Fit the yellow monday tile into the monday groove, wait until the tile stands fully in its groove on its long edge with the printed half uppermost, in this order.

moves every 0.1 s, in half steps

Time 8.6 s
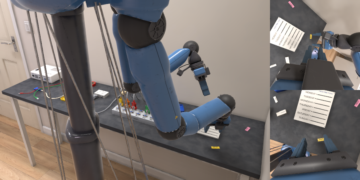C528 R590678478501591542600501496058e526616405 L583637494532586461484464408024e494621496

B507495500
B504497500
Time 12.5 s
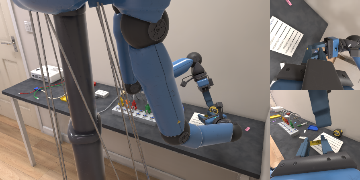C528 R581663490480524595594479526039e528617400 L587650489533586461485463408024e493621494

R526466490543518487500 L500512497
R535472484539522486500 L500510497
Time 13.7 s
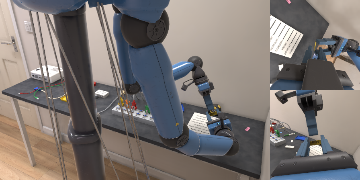C528 R589657486500496600593464499039e527617397 L588655488533586461485464408024e492621493

L513530485
L509524489
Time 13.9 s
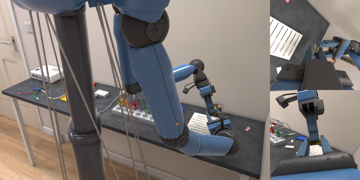C528 R589657486500496600593464499039e527617397 L589658486533586461485464408024e493621494

L504512493
hold
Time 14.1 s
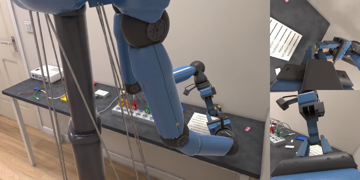C528 R589657486500496600593464499039e527617397 L590659485533586461485464408024e493621494

hold
L499500501500500500476
L500500500
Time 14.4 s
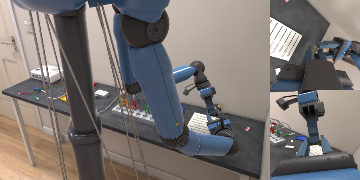C528 R589657486500496600593464499039e527617397 L590659486533586461485464408024e493621493

hold
hold
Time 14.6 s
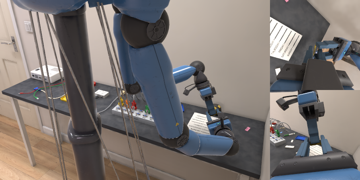C528 R589657486500496600593464499039e527617397 L590659485533586461485464408013e493621494

hold
hold
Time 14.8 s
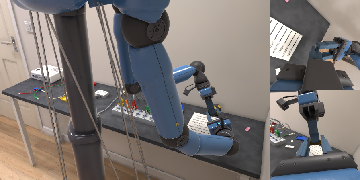C528 R589657486500496600593464499039e527617397 L590659486533586461485464408002e493621494

hold
hold
R500500500500500500519
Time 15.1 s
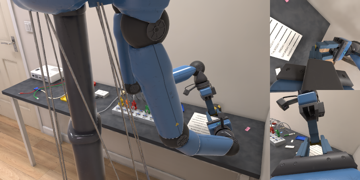C528 R589657486500496600593464499039e527617397 L590659486533586461485464408002e493621494

hold
hold
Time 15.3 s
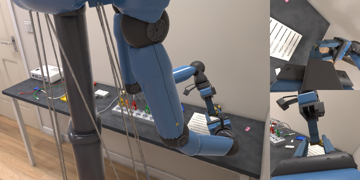C528 R589657486500496600593464499056e527617397 L590659485533586461485464408002e493621494

hold
hold
hold
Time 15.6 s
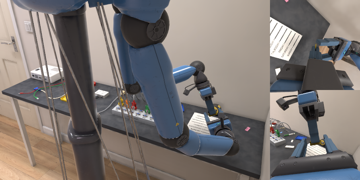C528 R589657486500496600593464499058e527617397 L590659485533586461485464408002e493621494

R499500490
R500500470
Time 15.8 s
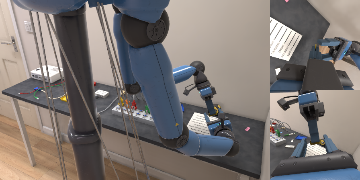C528 R588657484499496600593464499058e527617397 L590659486533586461485464408002e493621494

R489506450494496497500 L508510514507500502500
R470512438486488494500 L523530539521502502500
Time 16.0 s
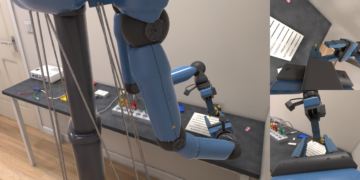C528 R587658478497500600593463503058e525618394 L591661488532588465485468407002e494621494

R447524443476480492500 L535546561532504503500
R429534456466476490500 L540552575542506504500
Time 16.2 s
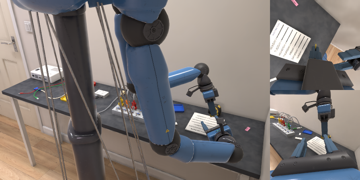C528 R580661472489511599591460514058e520619391 L595667495530592476484481403002e498620494

R422538466459476489500 L544552585548510505500
R427536469455478487500 L544550591551512507500
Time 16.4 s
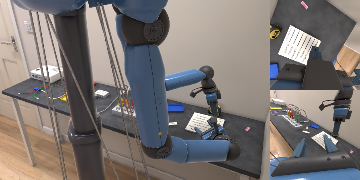C528 R571665468481527594587460529058e513620389 L601673505527596492479498402002e504620495

R442532467454482486500 L542546592552514509500
R452528460454488486500 L542542589553516510500
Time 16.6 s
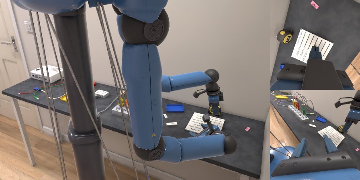C528 R565669464478545587583462541058e507621387 L605678515524597510474516405002e511618496

R462522456454494483500 L538544582551518510500
R472514452455498481500 L534548575546520512500
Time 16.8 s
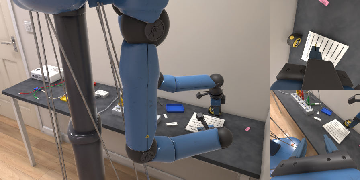C528 R561671459481561577580464549058e501621385 L609683524521594526466532412002e517616497

R482506448457500480500 L525550556536518510500
R490498449461504479500 L513550529521512505500
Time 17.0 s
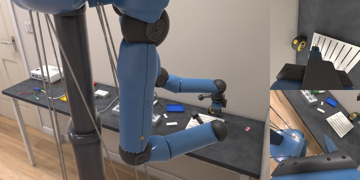C528 R560671453486574566577466554058e496621382 L612689529519591536459541418002e523614498

R497490453468506480500 L504538510510506502500
R499486460474508484500 L500516503
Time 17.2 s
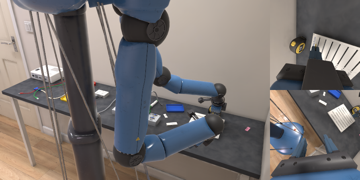C528 R560670448494582557577467555058e492620380 L612693530520591538458542420002e526613498

R501490475483506488500 L497502500500502500500
R500496489
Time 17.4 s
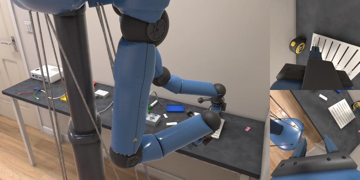C528 R560669446498585553576467556058e490619379 L612693530520591537457542420002e526613498

L500500500
hold
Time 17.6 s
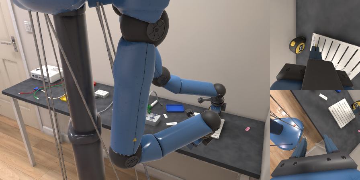C528 R560669446498585553576467556058e489619379 L612693530520591537457542420002e525613498

hold
hold
